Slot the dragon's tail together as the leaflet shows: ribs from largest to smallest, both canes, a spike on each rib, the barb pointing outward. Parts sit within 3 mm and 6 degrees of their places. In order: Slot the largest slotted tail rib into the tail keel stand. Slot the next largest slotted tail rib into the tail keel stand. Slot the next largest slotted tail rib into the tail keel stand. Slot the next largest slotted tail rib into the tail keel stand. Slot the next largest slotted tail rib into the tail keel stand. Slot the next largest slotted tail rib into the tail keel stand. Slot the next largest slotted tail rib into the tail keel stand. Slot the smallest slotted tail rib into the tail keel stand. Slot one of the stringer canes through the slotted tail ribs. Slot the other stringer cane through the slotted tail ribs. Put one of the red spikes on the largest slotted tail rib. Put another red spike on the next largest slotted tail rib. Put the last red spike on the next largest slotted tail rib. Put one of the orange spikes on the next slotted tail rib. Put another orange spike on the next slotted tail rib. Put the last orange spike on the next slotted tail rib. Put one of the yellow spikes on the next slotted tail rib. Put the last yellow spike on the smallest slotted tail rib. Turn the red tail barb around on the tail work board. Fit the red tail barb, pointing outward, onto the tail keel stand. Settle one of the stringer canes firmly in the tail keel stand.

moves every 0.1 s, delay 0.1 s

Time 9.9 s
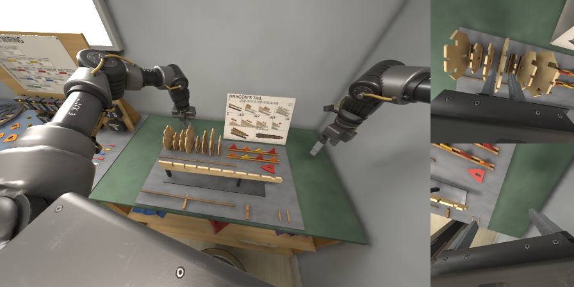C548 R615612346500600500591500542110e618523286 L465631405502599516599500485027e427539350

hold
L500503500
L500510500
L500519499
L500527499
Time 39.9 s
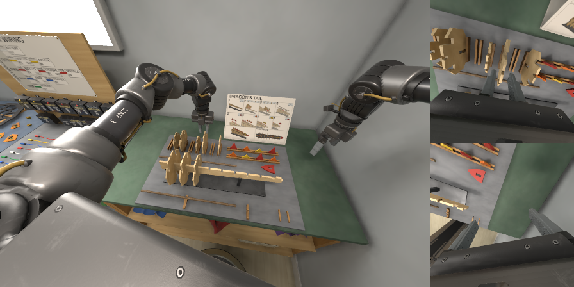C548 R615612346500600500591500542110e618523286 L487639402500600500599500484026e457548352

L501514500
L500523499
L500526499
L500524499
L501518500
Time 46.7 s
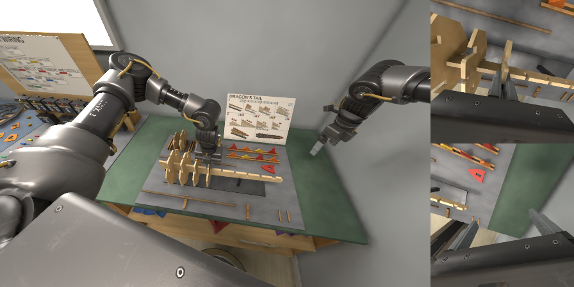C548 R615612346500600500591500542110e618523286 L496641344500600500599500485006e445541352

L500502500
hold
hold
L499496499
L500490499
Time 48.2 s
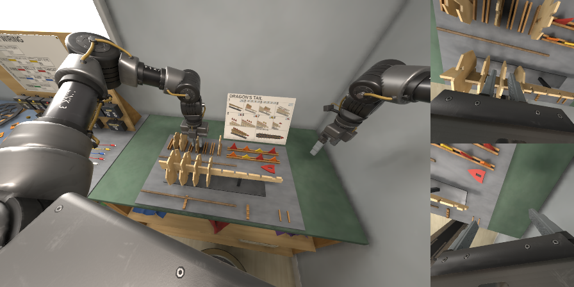C548 R615612346500600500591500542110e619523286 L480627367500600499599500485026e429530349

L466511549
L466510550
L467511549e501517503
L466511550
L469512546e512523505
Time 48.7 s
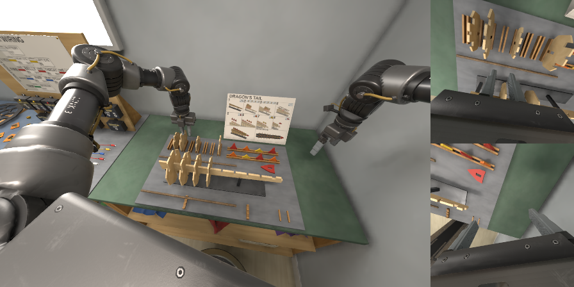C548 R615612346500600500591500542110e618523286 L463633392500600499599500485026e426537350

L473515541
L481518529
L491518515
L498515504
hold
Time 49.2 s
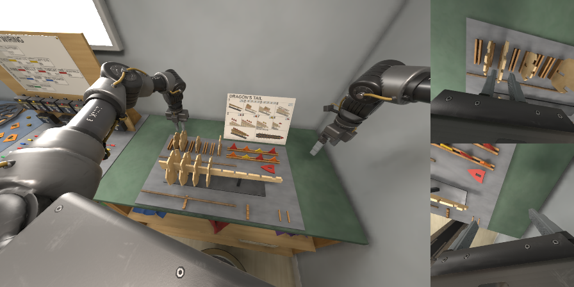C548 R615612346500600500591500542110e618523286 L453641407500600499599500484026e434547352

hold
hold
L500500500
L500501500
L500506500
L500512500
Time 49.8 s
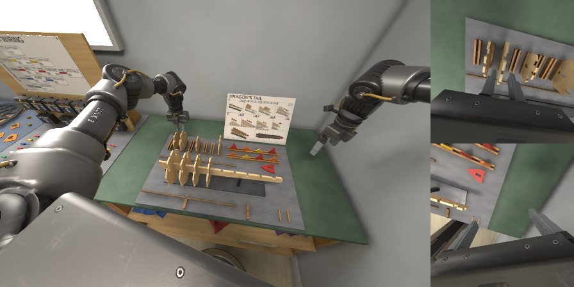C548 R615612346500600500591500542110e618523286 L453642407500600500599500484026e434549352

L500521500
L501525500
L501523499
L500516500
L499509500
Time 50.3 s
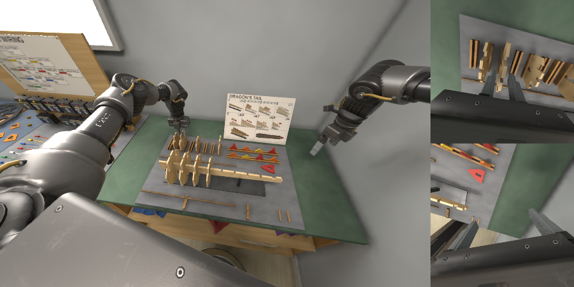C548 R615612346500600500591500542110e618523286 L454651407500600500599500484026e437555352

hold
hold
L500500500500500500474
hold
hold
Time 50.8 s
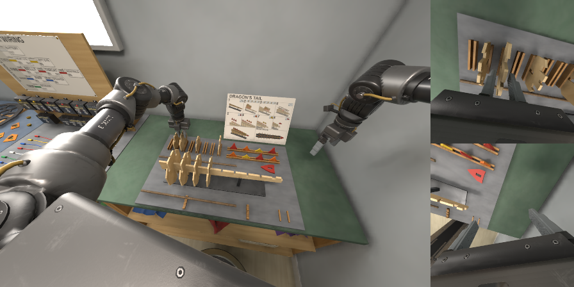C548 R615612346500600500591500542110e618523286 L453653407500600500599500485026e437557352

hold
L500499499
hold
L500498500
L500493500
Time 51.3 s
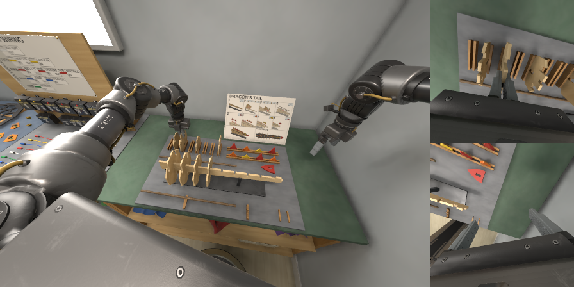C548 R615612346500600500591500542110e618523286 L453653407500600500599500485006e437557352

L500486500
L500472500
L500458500
L501448498
L503445496
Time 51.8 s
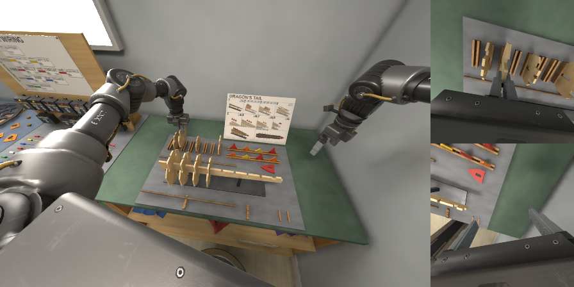C548 R615612346500600500591500542110e618523286 L453643407500600500599500485006e434550352

L510447488
L518451479
L526459470
L531466465e491472493
L534473461e495474493
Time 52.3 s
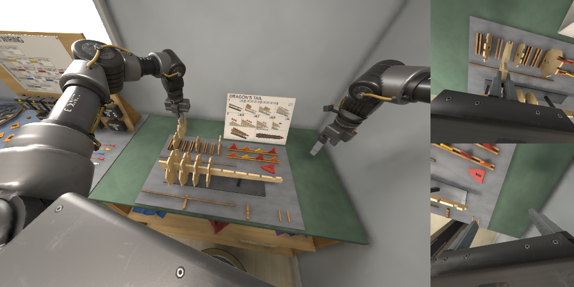C548 R615612346500600500591500542110e618523286 L460619400500600501599500485006e428533350

L536476459e501472493
L537480458e505477494
L538481458e509480495
L538482457e513478494
L538482457e517477494
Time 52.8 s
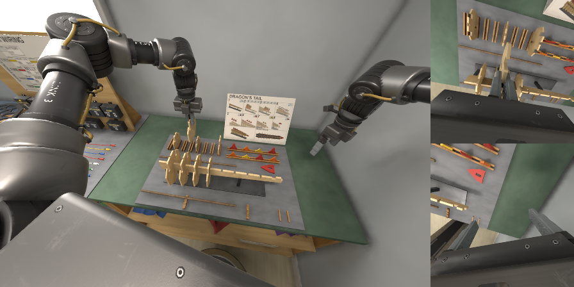C548 R615612346500600500591500542110e618523286 L477607380499600501599501485006e428521347

L538482457e519480495
L538482457e521484496
L538482458e525477492
L538482457e528476490
L537485457e529481491
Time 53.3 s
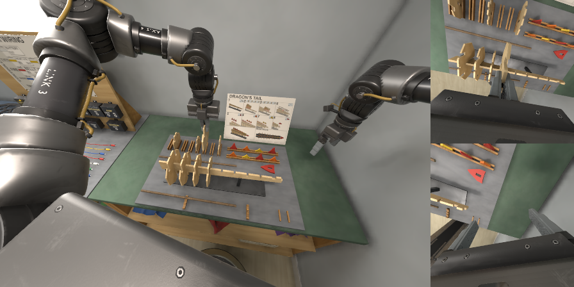C548 R615612346500600500591500542110e618523286 L495598360500600501599500485006e438510344

L536491458e529489494
L529510466
L521529477
L510538489
L504535496
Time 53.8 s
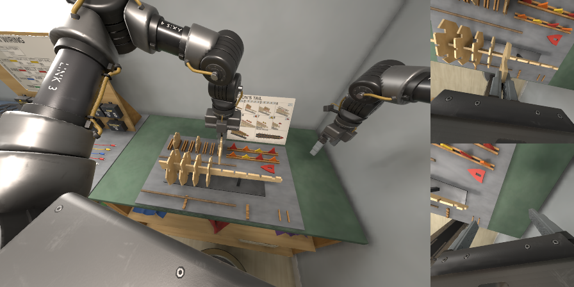C548 R615612346500600500591500542110e618523287 L510599342499600500599501485006e452508343

L500526500500500499500
L499518499
L499508499
hold
hold
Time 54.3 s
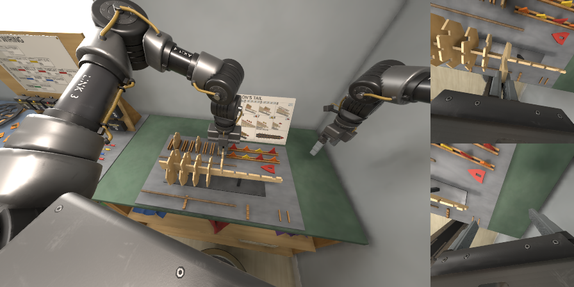C548 R615612346500600500591500542110e618523286 L511611341500600500599500485006e455516345

L500500500
hold
L500503500
L500509500
L500516500
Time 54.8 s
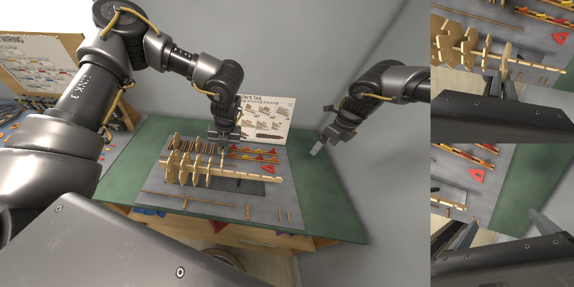C548 R615612346500600500591500542110e618523286 L511612341500600500599500485006e455517346

L500520501
L500521501
L500518501
L500520500e504511503
L500527499
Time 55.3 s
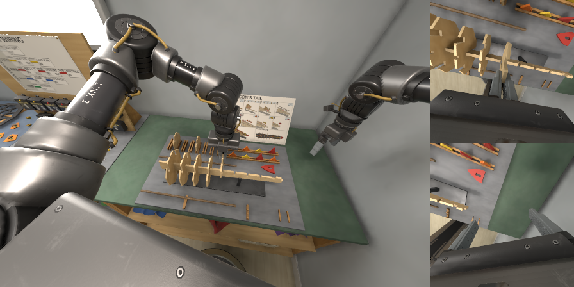C548 R615612346500600500591500542110e618523286 L511621341500600500599500485006e457523347

L500532499
L500529500
L500523500
L499518500
L500514500
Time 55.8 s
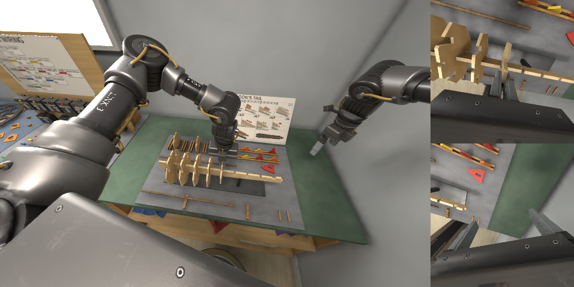C548 R615612346500600500591500542110e618523286 L511634341500600500599500485006e459533349

L500514500
L500515500
L500515500
L500510500
L500505500
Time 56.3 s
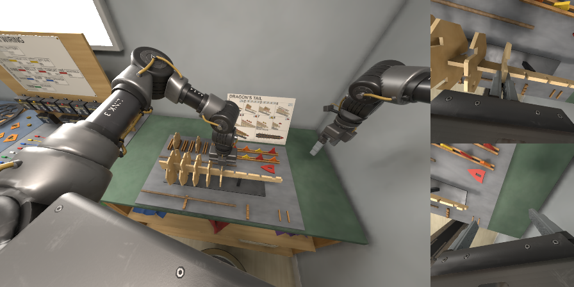C548 R615612346500600500591500542110e618523286 L511642341500600500599500485006e461539350

hold
hold
hold
L500503500500500500520
hold
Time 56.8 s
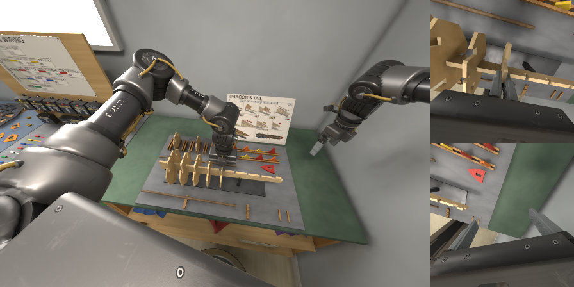C548 R615612346500600500591500542110e618523286 L511642341500600500599500485006e461539351

hold
hold
L499498500
L499493500
L500487500
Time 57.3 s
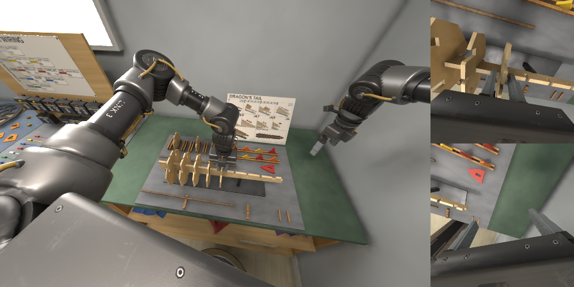C548 R615612346500600500591500542110e618523286 L511643341500600500599500485026e461540350

L500475500e498478497
L500465502501500500500
L500463514503500500500
L500471528504500500500
L499488543504500499500
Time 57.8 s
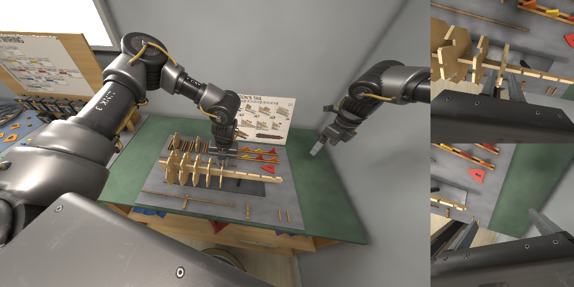C548 R615612346500600500591500542110e618523286 L511631343500600502599500485026e459530349

L499503552503500499500
L498513555503500500500
L498515556504500500500
L499515554504500499500e509512501
L499514553504500499500e511516501
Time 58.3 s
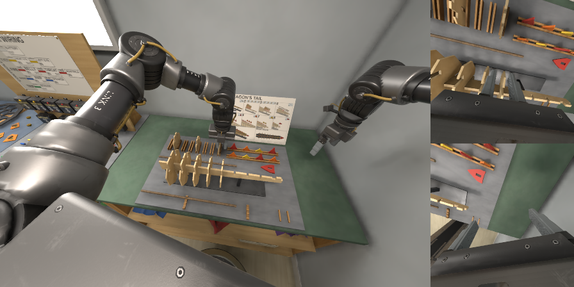C548 R615612346500600500591500542110e618523286 L511631367501600508599500485026e458531349

L499513554504500499500e512525502
L498515553504500499500
L499519547504500499500
L500521537504500500500e517529499
L500520521503500500500e510526500
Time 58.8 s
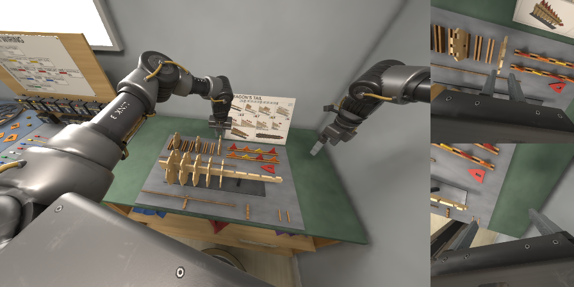C548 R615612346500600500591500542110e618523286 L510638393502599513599500485026e464542350

L500516507
L500510500
hold
hold
hold
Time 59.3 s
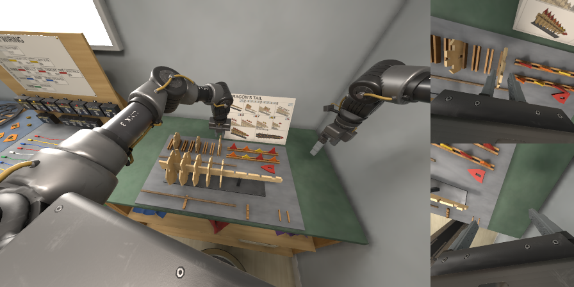C548 R615612346500600500591500542110e618523286 L510644398502599515599500485026e467549350

hold
L500505500
L500512500
L500520500
L500523500
L500521499
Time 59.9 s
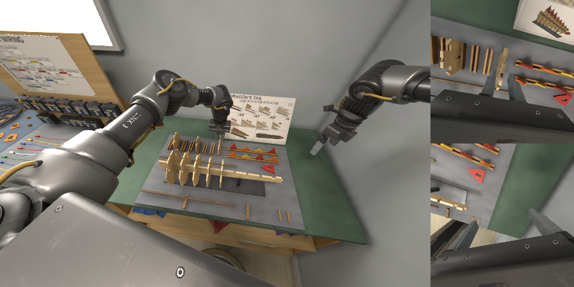C548 R615612346500600500591500542110e618523286 L510648398502599515599500485026e468553349

L500516500
L500508500
hold
hold
L500500500500500500474
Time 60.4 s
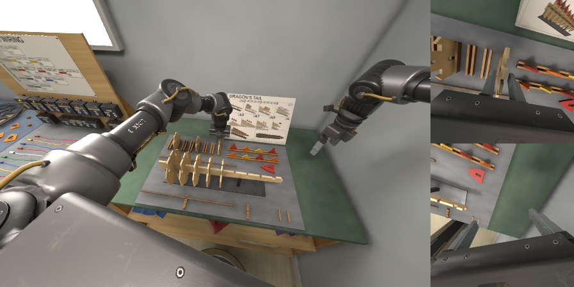C548 R615612346500600500591500542110e618523286 L510655398502599515599500485026e470558349

L500500500
hold
hold
hold
hold
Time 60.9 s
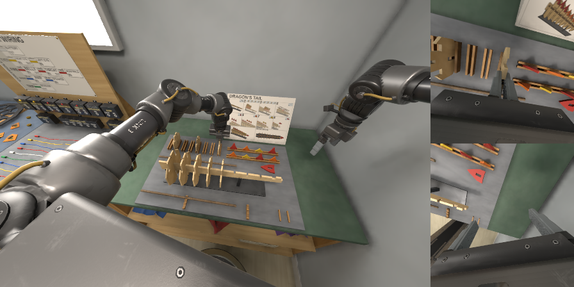C548 R615612346500600500591500542110e618523286 L510655398502599515599500485006e470558349

L500498500
L500494500
L500486500
L499473499
L499461500
L500451499
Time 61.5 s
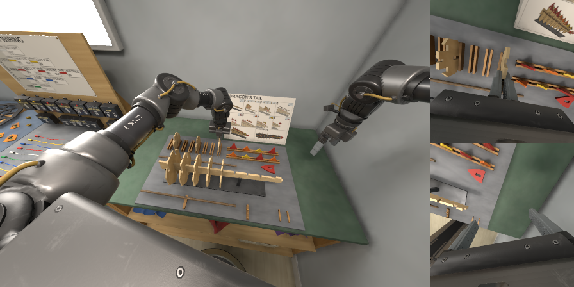C548 R615612346500600500591500542110e618523286 L510648398502599516599500485006e468554349

L501447496
L504448487
L507453475
L510461463
L511469455e491470496
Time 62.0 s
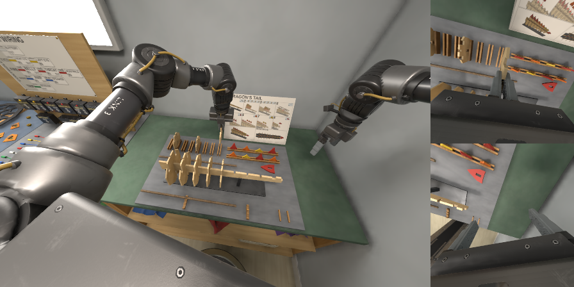C548 R615612346500600500591500542110e618523286 L512624392503599516599500485006e462536349

L513477450
L513482448
L514486447
L515487446e510479492
L515488446e515477490
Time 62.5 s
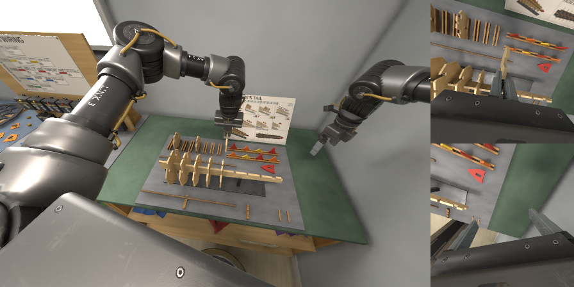C548 R615612346500600500591500542110e618523286 L518614367503599516599500485006e460525348

L515488445
L515488446
L513490450e521480486
L509502464e520485488
L506513478e515499495
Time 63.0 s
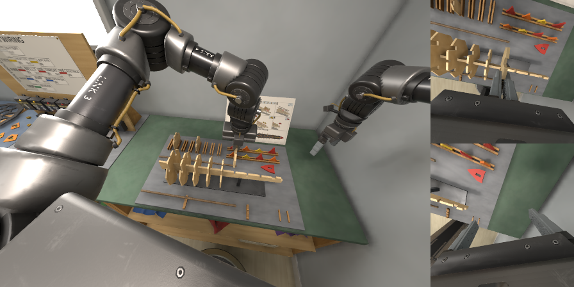C548 R615612346500600500591500542110e618523286 L525608342503599516599500485006e467516343

L503518491
L501515498
L499509500
hold
L500500499
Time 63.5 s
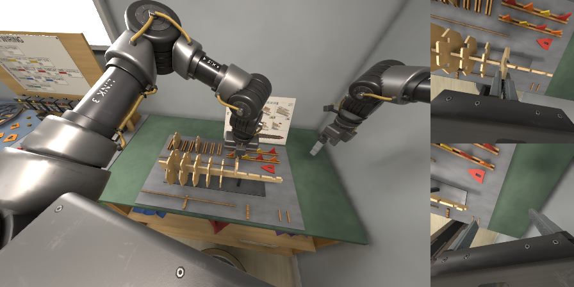C548 R615612346500600500591500542110e618523286 L526615339502599515599500485006e472517342

hold
hold
L500506501
L500513501
L500518500
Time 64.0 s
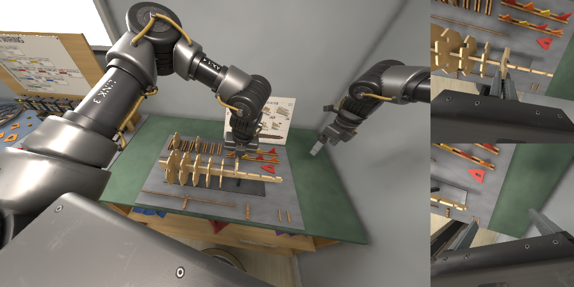C548 R615612346500600500591500542110e618523286 L526616339502599515599500485006e472518342

L501518500
L500517500
L500516500
L499522500
L499528500
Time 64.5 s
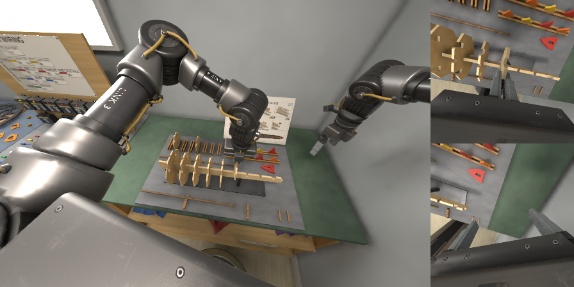C548 R615612346500600500591500542110e618523286 L526625339502599515599500485006e474525344

L500528500
L500524500
L500518500e506512500
L500514500
L500513500
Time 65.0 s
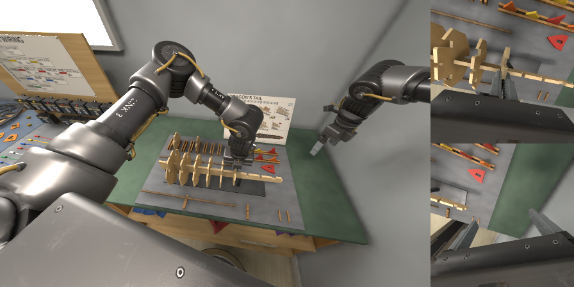C548 R615612346500600500591500542110e618523286 L526637339502599515599500485006e476534345

L500514500
L500514500
L500512500
L500507500
L500503500
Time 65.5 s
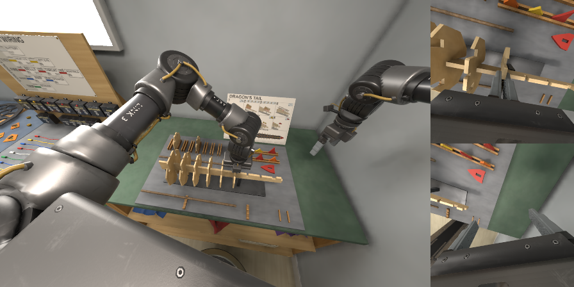C548 R615612346500600500591500542110e618523286 L526643339502599515599500485006e478539345

hold
L500503500500500500500
hold
L500503500500500500520
hold
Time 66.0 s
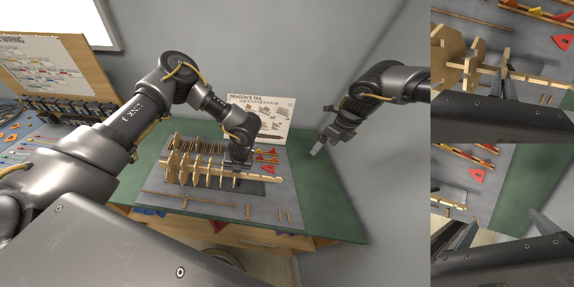C548 R615612346500600500591500542110e618523286 L526643339502599516599500485006e478539346

hold
hold
hold
hold
L500496500
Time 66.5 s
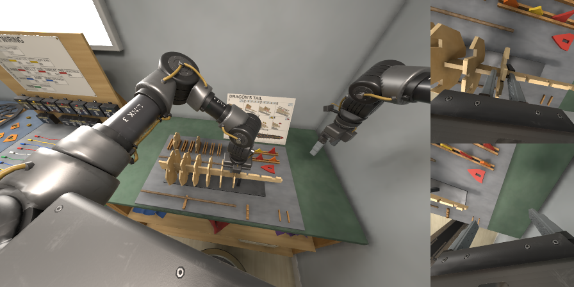C548 R615612346500600500591500542110e618523286 L526643339502599516599500485026e478540345

L500490500
L500479500
L499465500499500500500
L492461506498500500500
L477468517e469473504
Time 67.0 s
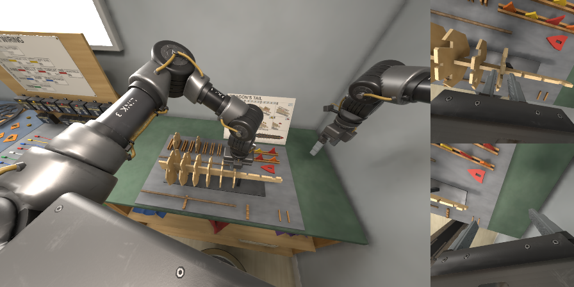C548 R615612346500600500591500542110e618523286 L526634339503599515599500485026e476534345

L464483528497500501500e458483508
L457497535
L455506538497500500500
L455509537498500500500
L455509536498500501500
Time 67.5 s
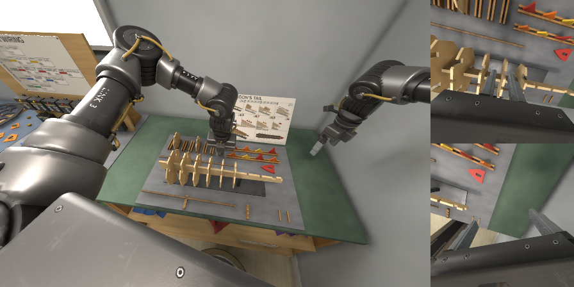C548 R615612346500600500591500542110e618523286 L508629354502599511599500484026e457528349

L455508536498500501500
L456508536498500500500e464505501
L455508537498500500500e466504499
L455508537e468514500
L455509537498499501500
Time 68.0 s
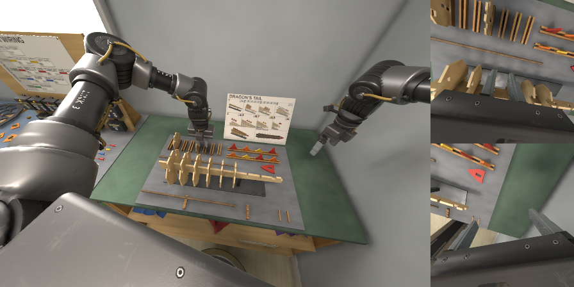C548 R615612346500600500591500542110e618523286 L486633372501600507599500484026e437531350

L456509536
L455509537498500500500e479517499
L456508536e482517499
L455508536498500501500e486518499
L455508537e494517500
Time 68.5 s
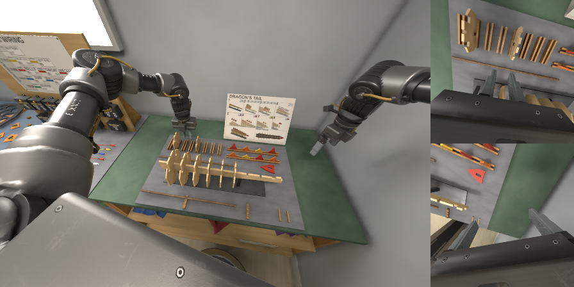C548 R615612346500600500591500542110e618523286 L464637390501600504599500485026e424539350

L455509537498500501500e501518503
L459510535e509521503
L465514530498500500500
L474518521
L488516511
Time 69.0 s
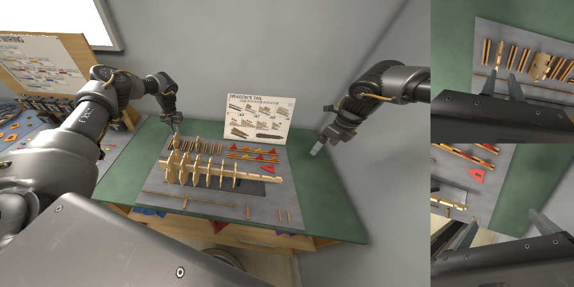C548 R615612346500600500591500542110e619523286 L444643407501600500599499485026e427549351

L497513503
hold
hold
hold
hold
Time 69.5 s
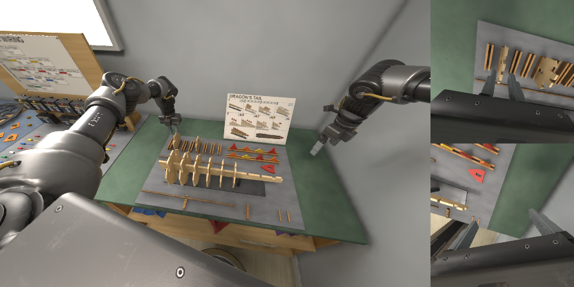C548 R615612346500600500591500542110e618523286 L442647409500600500599500485026e431554352

L500505500
L500511499
L500518499
L500521499
L500519500
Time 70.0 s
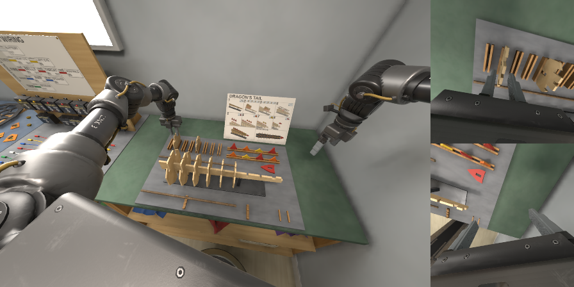C548 R615612346500600500591500542110e618523286 L442652409500600500599500485026e431557352

L501514500
L501507500
hold
hold
L500499500500500501474
